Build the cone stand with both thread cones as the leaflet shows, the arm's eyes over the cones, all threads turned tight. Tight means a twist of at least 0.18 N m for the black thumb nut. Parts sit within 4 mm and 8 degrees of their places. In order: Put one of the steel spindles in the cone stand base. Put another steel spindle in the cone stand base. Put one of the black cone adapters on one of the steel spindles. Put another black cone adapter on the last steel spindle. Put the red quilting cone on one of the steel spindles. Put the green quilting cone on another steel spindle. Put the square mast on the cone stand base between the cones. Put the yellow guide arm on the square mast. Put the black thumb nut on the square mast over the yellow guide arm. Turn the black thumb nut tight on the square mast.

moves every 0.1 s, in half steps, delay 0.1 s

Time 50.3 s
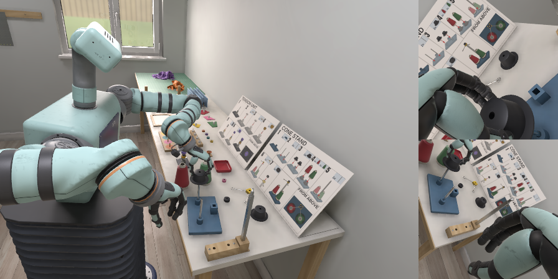C527 R484596345500600501567500574022t513522605i520557605m505557605e401549304 L501632440500600500401500485038t513488605i520438605m505437605e486590510

L501506504
L500508502
L498508502
L496508503
L498508502
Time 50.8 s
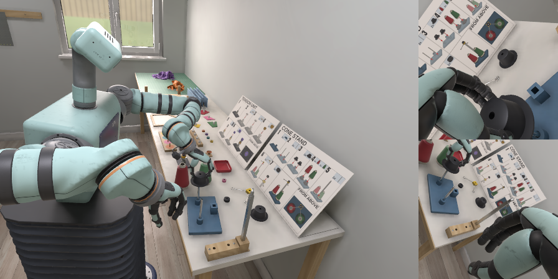C527 R484596346500600501567500574022t513522605i520557605m505557605e401549304 L502634440500600500401500485038t513488605i520438605m505437605e486593511

L498508500
L496506501
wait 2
L498496502
hold
L498508502e496518499
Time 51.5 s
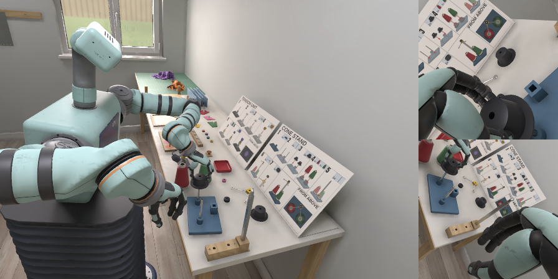C527 R484596346500600501567500574022t513522605i520557605m505557605e401549304 L502636440500600500401500485038t513488605i520438605m505437605e485595511

L498528502e492536499
L498544502e490546500
L498554502e486552502
L498556502e484552501
L496552503
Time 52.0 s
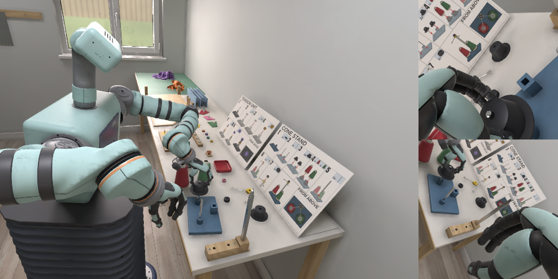C527 R484596346500600501567500574022t513522605i520557605m505557605e401549304 L502646440500600500401500485038t513489605i520438605m505437605e483604511

L496540503
L498524502
L498512502
Li499508499m500508498
hold
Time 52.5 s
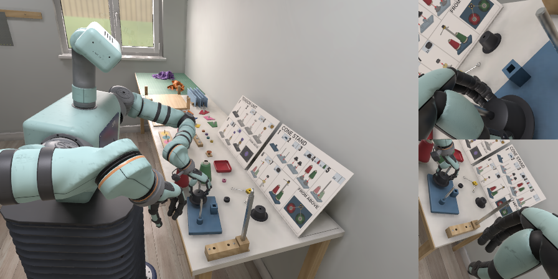C527 R484596346500600501567500574022t513522605i520557605m505557605e401549304 L502656440500600500401500485038t513489605i520438605m505438605e480612511

hold
Lt500491499i500504499m500504499
Lt500501500i500500499m500501500
Li500499500m500499500
Lt500501500i500498500m500498500
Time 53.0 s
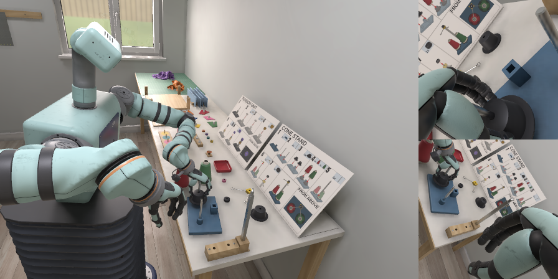C527 R484596346500600501567500574022t513522605i520557605m505557605e401549304 L502656440500600500401500485042t513491605i520437605m505437605e480612512

Lt500501500i500498500m500497500
Lt500502500i500497500m500497500
Lt500508500i500490500m500490500
Lt500511500i500487500m500487500
Lt500507500i500489500
Lt500502500
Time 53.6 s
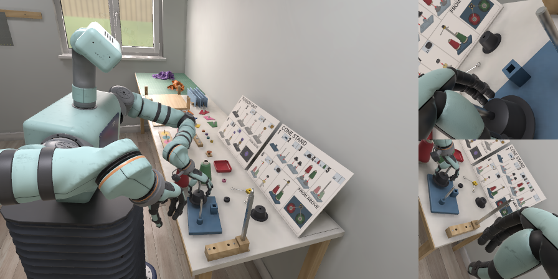C527 R484596346500600501567500574022t513522605i520557605m505557605e401549304 L502656440500600500401500485059t513498605i520427605m506427606e480612512

hold
hold
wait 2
L498490502
L498478502
L498460500
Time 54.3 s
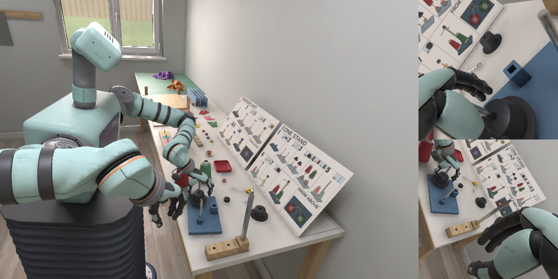C527 R484596346500600501567500574022t513522605i520557605m505557605e401549304 L502654440500600500401500485066t513500605i520421605m506421605e481611512

L498436500
L500420502
L504414501
L530434497500508502500
L570476492500518502500e490532504
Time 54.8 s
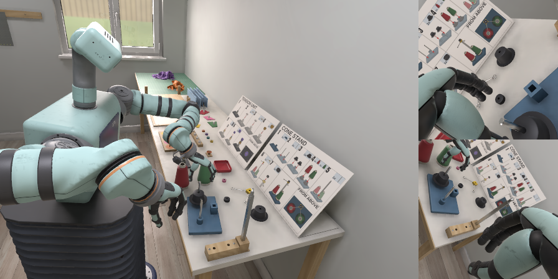C527 R484596345500600501567500574022t513522605i520557605m505557605e401549304 L505635439500600500401500488066t513500605i520421605m506421605e485597511

L596508492500524500500
L603522495500524498500
L602526493500524498500
L600526491499526496500
L600526491499526496500
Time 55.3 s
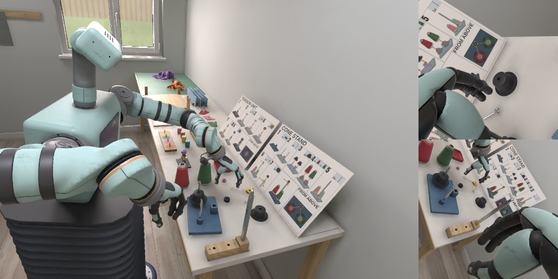C527 R484596346500600500567500574022t513522605i520557605m505557605e401549304 L530640437498600501400498508066t513500605i520421605m506421605e483607509

L600526491497526496500
L600528493497524496500
L598534494499524496500
L582536494499520496500
L556538497497514496500
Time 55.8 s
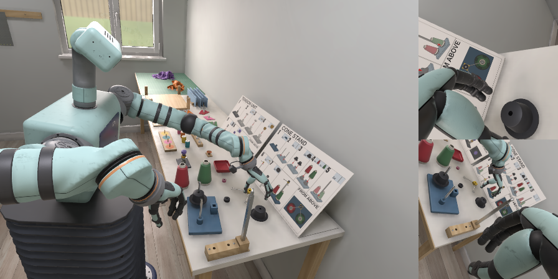C527 R484596346500600500567500574022t513522605i520557605m505557605e401549304 L560650434498600501405498533066t513500605i520421605m506421605e486607494

L530528499499508496500
L509512503
hold
L498500502
L498500502
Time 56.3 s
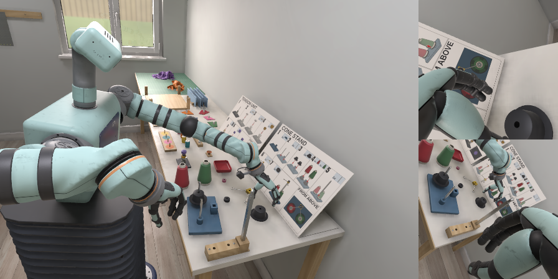C527 R484596346500600500567500574022t513522605i520557605m505557605e401549304 L564654434500600501407499536066t513500605i520421605m506421605e486607490

hold
hold
hold
L495496505
hold
hold
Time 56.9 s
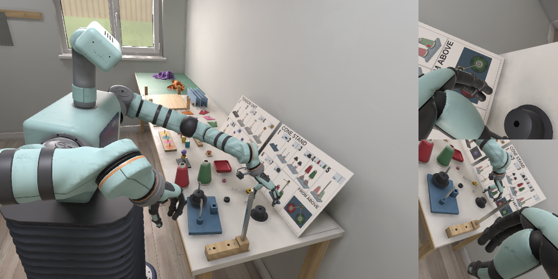C527 R484596346500600501567500574022t513522605i520557605m505557605e401549304 L564654434500600501407500536066t513500605i520421605m506421605e486608490

hold
L494514499
L491532497498502498500
L492542499
L494542501
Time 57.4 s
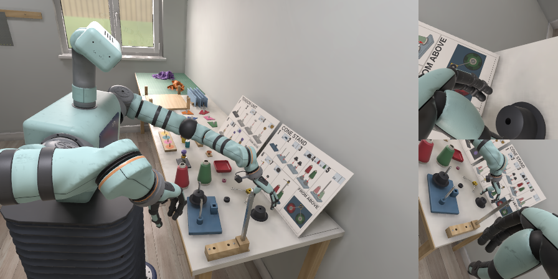C527 R484596345500600501567500574022t513522605i520557605m505557605e401549304 L563659434500600500407500537066t513500605i520421605m506421605e485610490

L496532501
L498520500
L498508502
L496500503
hold
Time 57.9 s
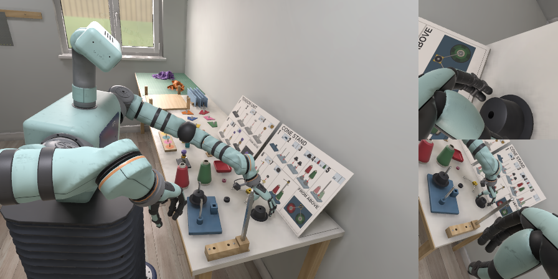C527 R484596346500600501567500574022t513522605i520557605m505557605e401549304 L563666433500600500407500537066t513500605i520421605m506421605e484613488

hold
Lt500499500i500503500m500503500
Lt500496500i500505500m500505500
Li500505500m500505500
Lt500496500i500505500m500505500
Lt500497500i500505500m500505500
Lt500496500i500505500m500505500
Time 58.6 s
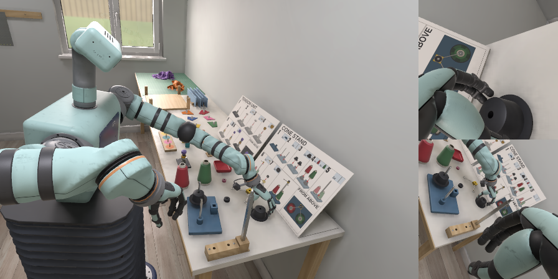C527 R484596346500600501567500574022t513522605i520557605m505557605e401549304 L563666433500600500407500537056t513496605i520428605m505428605e484613488

Li500505500m500505500
Lt499496500i500505500m500505500
Li500505500m500505500
Lt500496500i500505500m500505500
Lt500496500i500505500m500505500
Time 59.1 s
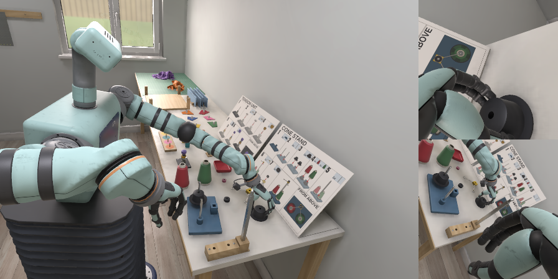C527 R484596346500600501567500574022t513522605i520557605m505557605e401549304 L563666433500600500407500537044t513492605i520435605m505435605e484613488

Lt500501500i500505500m500501500
Lt500497500i500501500m500502499
Lt501489499i499503499m500504498
Lt501482498i499505499m500507498
Li499507498m500507498
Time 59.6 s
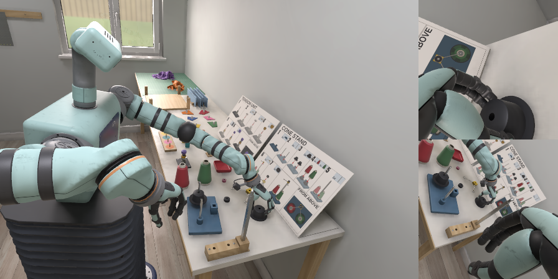C527 R484596346500600501567500574022t513522605i520557605m505557605e401549304 L563666433500600500407500537040t513490605i520438605m505437605e484613488

L498494502t501482497i499509498m500510498
L498484502
L496470501
L488446498
L473426494e509474529
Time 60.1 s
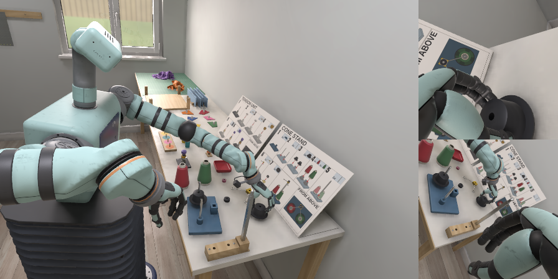C527 R484596346500600501567500574022t513522605i520557605m505557605e401549304 L562660433501600500407501537038t513489605i520439605m506438605e484612491

L447426487
L426434480500500502500
L413442474
L406448471
L404454471
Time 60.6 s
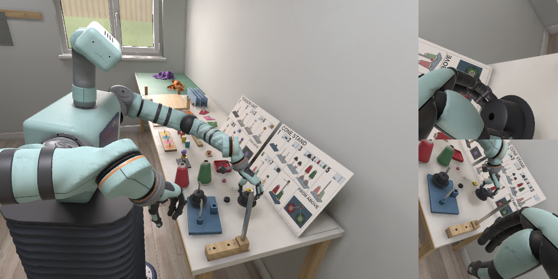C527 R484596346500600501567500574022t513522605i520557605m505557605e401549304 L542643427501600500407501536038t513489605i520439605m506438605e484608501

L404456473
L404454471
L404454471
L402460470500498502500
L406466471
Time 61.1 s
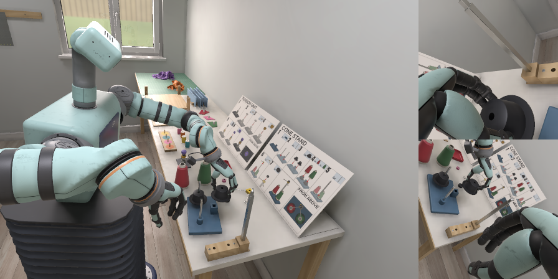C527 R484596346500600501567500574022t513522605i520557605m505557605e401549304 L519633419501600500407501536038t513489605i520439605m506438605e485606501

L423484478
L447500485
L472502492
L490500500
hold
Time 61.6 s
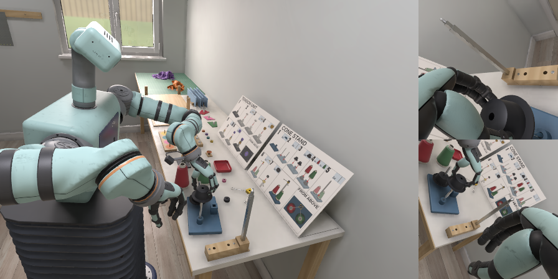C527 R484596346500600501567500574022t513522605i520557605m505557605e401549304 L504631415500600500407500536038t513489605i520439605m506438605e487602497

hold
L498500500
L500506500
L500510500t499483497
L498510502
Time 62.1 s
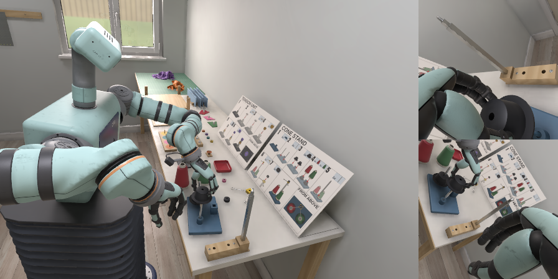C527 R484596346500600501567500574022t513522605i520557605m505557605e401549304 L505633414500600500407500536038t513489605i520439605m506438605e487603497

L496508503
L498508502
L498508502
L498506502
L498502502t502482497
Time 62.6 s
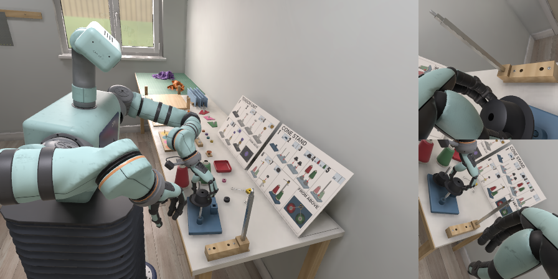C527 R484596346500600501567500574022t513522605i520557605m505557605e401549304 L505636415500600500407500536038t512489604i520439605m506438605e486605497

hold
hold
L496518503
L496538503
L498550502
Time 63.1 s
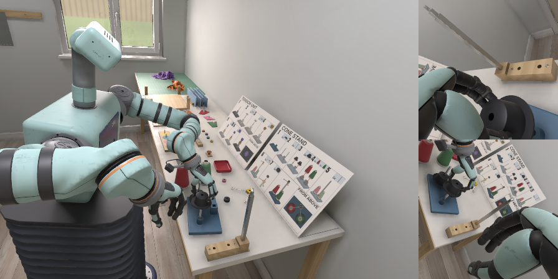C527 R484596346500600501567500574022t513522605i520557605m505557605e401549304 L505641415500600500407500536038t512489604i520439605m506438605e485609497

L498558502
L498556500
L498548500
L496532503
L496518503
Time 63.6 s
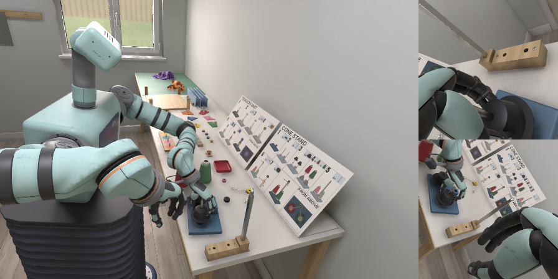C527 R484596346500600501567500574022t513522605i520557605m505557605e401549304 L505655415500600500407500536038t512489604i520439605m506438605e481618498

L498506502
hold
hold
Lt500491500i500504500m499505499
Lt500501500i500501500m500501500
Li500499500m500499500
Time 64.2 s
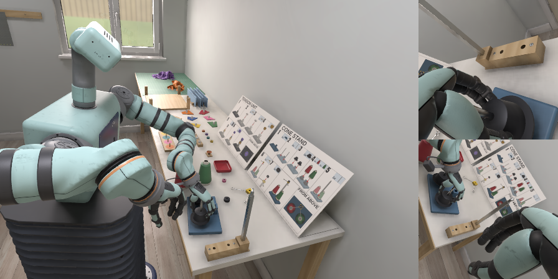C527 R484596346500600501567500574022t513522605i520557605m505557605e401549304 L505656415500600500407500536039t513490604i520439605m506438606e481618498

Lt500501500i500498500m500498500
Lt500501500i500497500m500497500
Lt500502500i500497500m500497500
Lt500507500i500490500m500490500
Lt500510500i500486500m500486500
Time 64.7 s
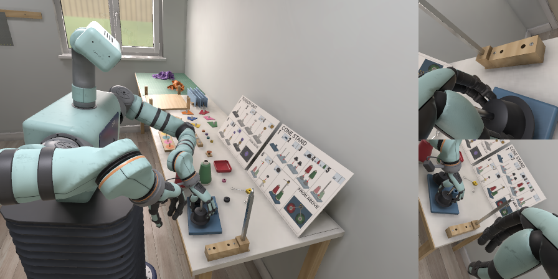C527 R484596346500600501567500574022t513522605i520557605m505557605e401549304 L505656415500600500407500536049t512495605i520433605m506432606e480618498

Lt500506500
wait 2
Lt500499500
hold
L498496502
L498490502
L498480500
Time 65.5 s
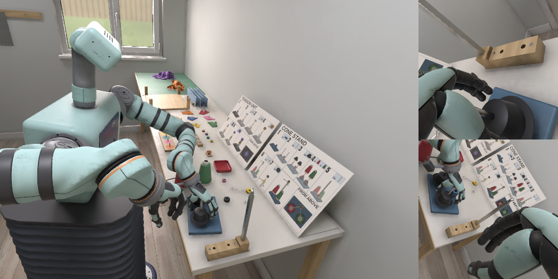C527 R484596346500600501567500574022t513522605i520557605m505557605e401549304 L505656415500600500407500536066t512500605i520422605m506421606e481618498

L498462500
L498442502
L498426502
L498416500
L494426511500508500500
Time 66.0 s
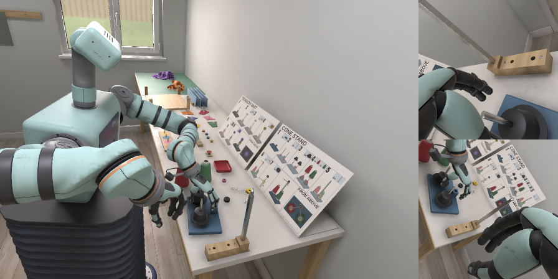C527 R484596346500600501567500574022t513522605i520557605m505557605e401549304 L505644415500600500407500536066t512500605i520422605m506421606e484612498

L487450533500522500500
L482472548500530500500
L480488552500534502500
L481496554500536502500
L480496552500536500500
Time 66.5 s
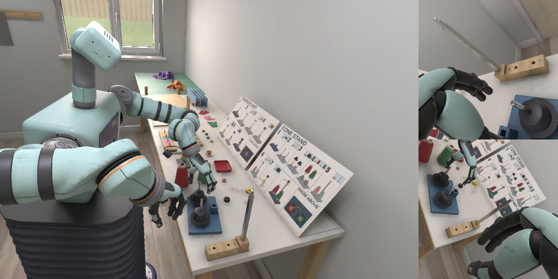C527 R484596346500600501567500574022t513522605i520557605m505557605e401549304 L501632423500600500416500554066t512500605i520422605m506421606e483607509

L480498552500534500500
L480498550500534500500
L480498552500534500500
L480498552500534502500
L480498552500534502500
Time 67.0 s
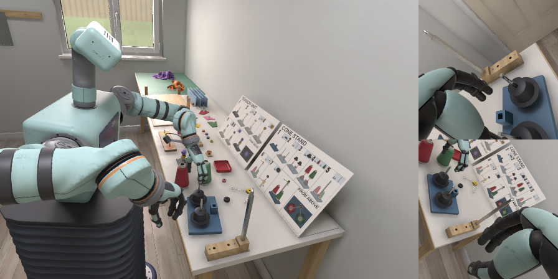C527 R484596346500600501567500574022t513522605i520557605m505557605e401549304 L496632439500600499442501581066t512500605i520422605m506421606e471609530

L481498554502534502500
L480498552502534502500
L480498550500536500500
L480498552500536500500e462500537
L480498552500534502500e465498532
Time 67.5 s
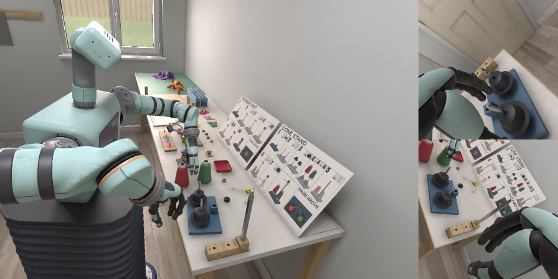C527 R484596346500600501567500574022t513522605i520557605m505557605e401549304 L490632453501600500472500596066t512500605i520422605m506421606e460607543

L480498552500534502500e466492528
L480498552502534502500e468490526
L480502552502534502500
L480506550500534502500
L483514543500530502500
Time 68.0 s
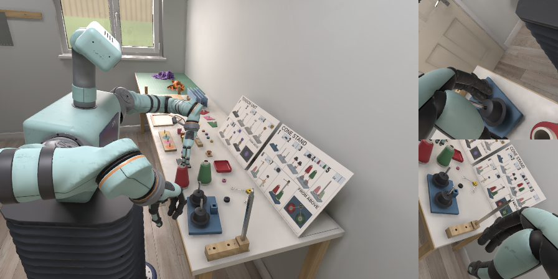C527 R484596346500600501567500574022t513522605i520557605m505557605e401549304 L486632466500600500502500600066t512500605i520422605m506421606e452605549

L489524532500522502500
L493522519502512500500
L495508509502506500500
hold
L498498500
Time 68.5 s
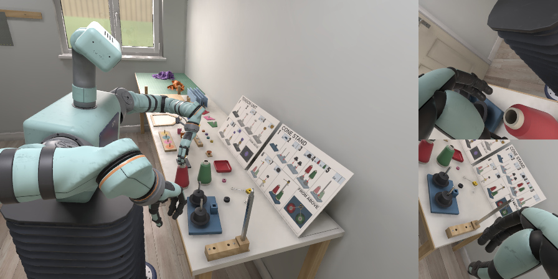C527 R484596346500600500567500574022t513522605i520557605m505557605e401549304 L483637473500600500520500598066t512500605i520422605m506421606e447606552

hold
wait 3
L500498498
hold
hold
hold
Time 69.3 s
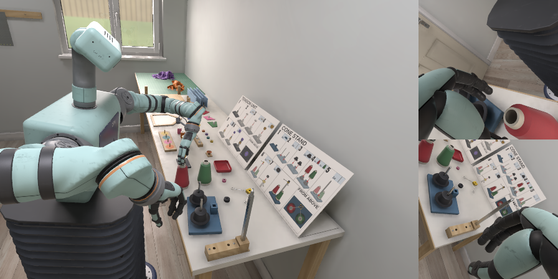C527 R484596346500600500567500574022t513522605i520557605m505557605e401549304 L483637473500600500520500598066t512500605i520422605m506421606e447606551

L490516500500498500500
L484536499
L488546500
L494550501500500498500
L498538500
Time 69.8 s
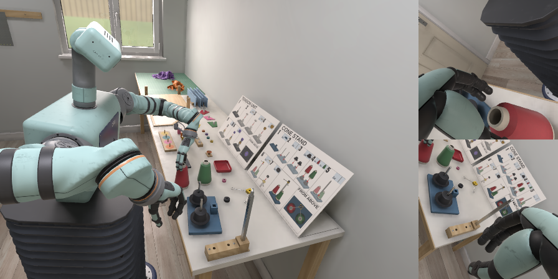C527 R484596346500600500567500574022t513522605i520557605m505557605e401549304 L481647473500600500519500598066t512500605i520422605m506421606e444612551

L498522500
L498510500
hold
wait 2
Lt500496500i500505500m500504500
hold
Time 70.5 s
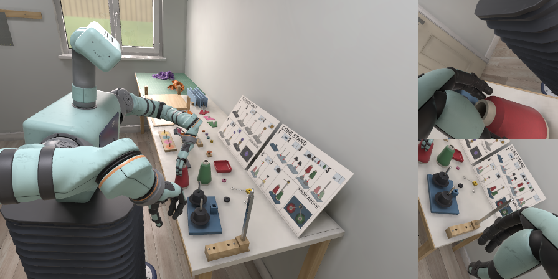C527 R484596346500600500567500574022t513522605i520557605m505557605e401549304 L481651473500600500519500598066t512500605i520422605m506421606e443615550

Lt500496500i500505500m500505500
Lt500496500i500505500m500505500
Lt500496500i500505500m500505500
Lt500496500i500505500m500505500
Lt500496500i500505500m500505500
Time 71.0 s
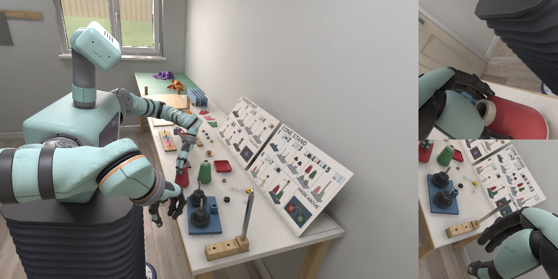C527 R484596346500600500567500574022t513522605i520557605m505557605e401549304 L481650473500600500519500598051t513494605i520431605m505429606e443614550

Lt500496500i500505500m500505500
Lt500496500i500505500m500506500
L498498500t500501500i499500500m500506500
Lt500496500i499501500m500502499
Lt501488499i499505499m500504498
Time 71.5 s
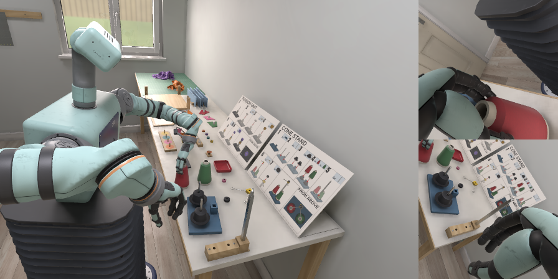C527 R484596346500600500567500574022t513522605i520557605m505557605e401549304 L481650473500600500519500598045t512492605i520434605m505435606e443615550

Lt501480498i499509499m500507498
Lt501480497i499510499m500509498
L498492500t501480496i499511498m500510497
L498482500m500511497
L498462500
L500440498
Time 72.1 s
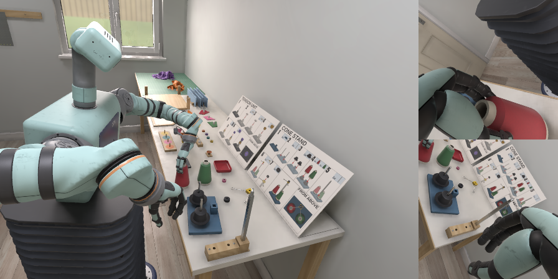C527 R484596346500600500567500574022t513522605i520557605m505557605e401549304 L481649473500600500519500598041t512489604i520435605m506435605e443614551

L506424489e530466497
L514416475
L523418458
L533426444
L538436435
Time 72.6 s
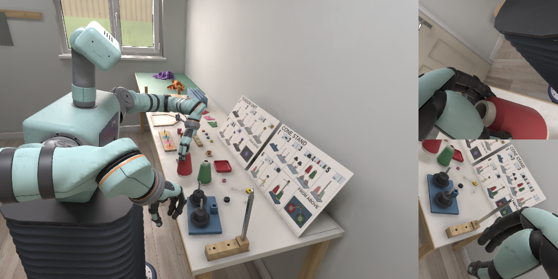C527 R484596346500600500567500574022t513522605i520557605m505557605e401549304 L486627465500600500519499598041t512489604i520436605m506435605e459601545

L539446429498500500500
L542454426
L544460426
L538474435
L526494451
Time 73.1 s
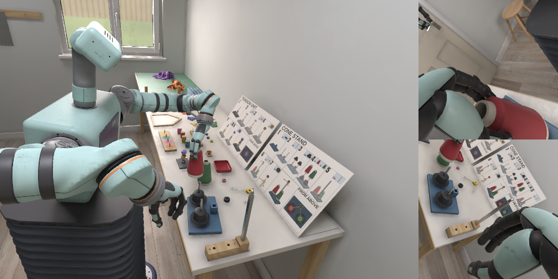C527 R484596346500600500567500574022t513522605i520557605m505557605e401548304 L497615447499600500520500598041t512489604i520436605m506435605e475596531

L516504473
L505504491
L498500500
hold
hold
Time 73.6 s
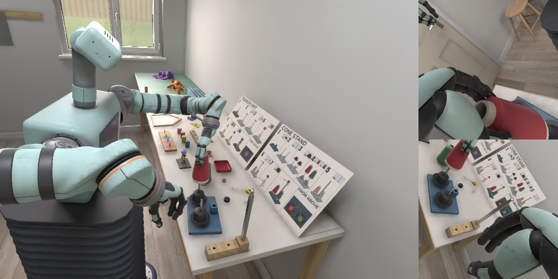C527 R484596346500600500567500574022t513522605i520557605m505557605e401548304 L501615440500600500519500598041t512489604i520436605m506435605e479596524

hold
L494518503
L491540506t503480497m499510498e490538504
L491552506
L494558503
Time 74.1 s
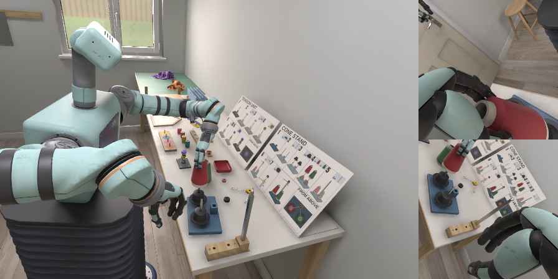C527 R484596346500600501567500574022t513522605i520557605m505557605e401549304 L501622440500600500519500598041t513489604i520436605m505435605e478600524

L498560500
L498558500
L496542503t500479496
L496524503
L498516500
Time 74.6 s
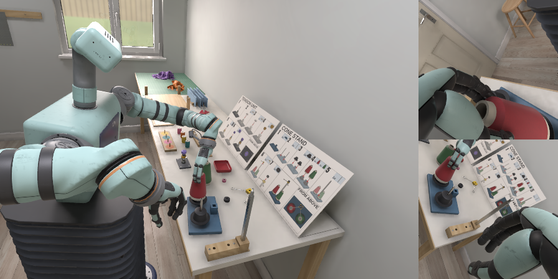C527 R484596346500600500567500574022t513522605i520557605m505557605e401549304 L500637440500600500519500598041t513490604i520436605m505436605e474611524

L498512500
hold
L498498502
L498498502
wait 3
Lt501489499i500505499m500505499
Lt500501500i500501500m500501500
Li500499500m500499500
Lt500501500i500498500m500498500
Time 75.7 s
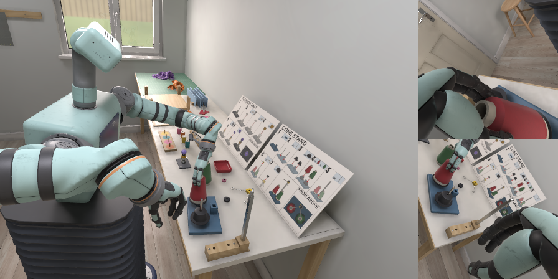C527 R484596346500600501567500574022t513522605i520557605m505557605e401549304 L500640440500600500519500598044t512491604i520435605m505435606e473613524

Lt500501500i500498500m500498500
Lt500502500i500497500m500497500
Lt500507500i500492500m500491500
Lt500508500i500489500m500489500
hold
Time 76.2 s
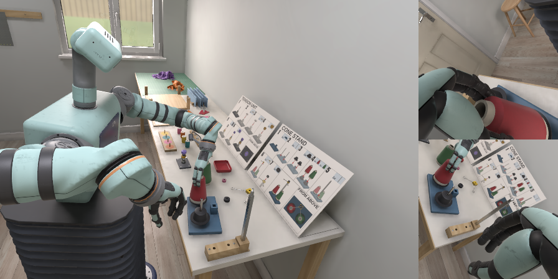C527 R484596346500600501567500574022t513522605i520557605m505557605e401549304 L500640440500600500519500598055t512496605i520428605m505427606e473613524

L498496502
hold
hold
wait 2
L498490500
L498480500
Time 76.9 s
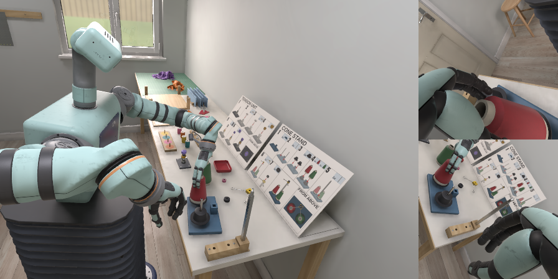C527 R484596346500600500567500574022t513522605i520557605m505557605e401549304 L500639440500600500519500598066t512501604i520422605m505421606e474612524

L496464503
L496442503
L500436514
L507444539
L511468565e480482538
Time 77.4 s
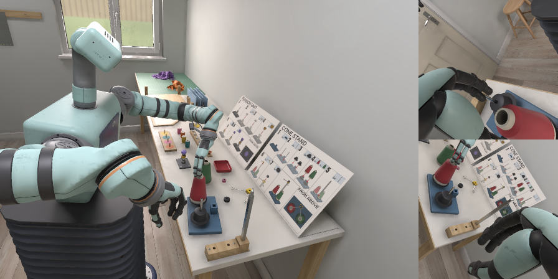C527 R484596345500600501567500574022t513522605i520557605m505557605e401549304 L501625444500600500519500598066t512501604i520422605m505421606e475603528

L512500585e463502547
L514522593e456510550
L516532593e455512546
L517536590e458510539
L515534591e459508533
